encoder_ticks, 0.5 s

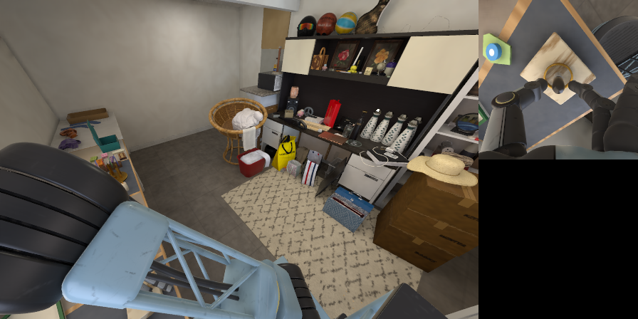R joints -69 34 -22 124 28 27 156, 401 404 89, 0 0 -100, -66 -75 0, 39, tips 0 -33 176, 30 125 157, 0 30 178, -30 125 157. Torso joints 526. Base. Camera 16 160 893, 71 -41 -58, -50 -87 0
1265,2432,1792,3457,2365,2359,3823,39,0,-33,176,30,125,157,0,30,178,-30,125,157,526,0,0,2048

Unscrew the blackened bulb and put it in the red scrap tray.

1266,2432,1792,3457,2365,2359,3823,28,0,-23,176,30,124,157,0,27,178,-30,124,157,525,0,0,2048
